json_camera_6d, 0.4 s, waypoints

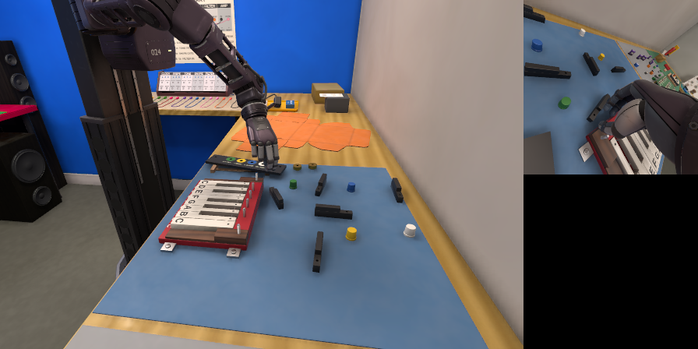R 16 -26 699, 3 89 45, 33 42 -85, 18, tips 13 24 104, 20 55 106, 5 54 105, -8 33 55, -18 33 49. Base. Camera 374, -2 -89 -46
{"arm": {"position": [0.016, -0.026, 0.699], "rotation": [0.942, -0.180, 0.284, 0.334, 0.415, -0.846], "gripper": 0.018, "thumb": [0.013, 0.024, 0.104], "index": [0.020, 0.055, 0.106], "middle": [0.005, 0.054, 0.105], "ring": [-0.008, 0.033, 0.055], "little": [-0.018, 0.033, 0.049]}, "base": [0.000, 0.000, 0.000]}

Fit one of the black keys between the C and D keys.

{"arm": {"position": [0.109, -0.028, 0.705], "rotation": [0.633, -0.372, 0.679, 0.773, 0.265, -0.576], "gripper": 0.019, "thumb": [0.013, 0.023, 0.104], "index": [0.020, 0.055, 0.106], "middle": [0.005, 0.054, 0.106], "ring": [-0.009, 0.034, 0.055], "little": [-0.018, 0.033, 0.049]}, "base": [0.000, 0.000, 0.000]}
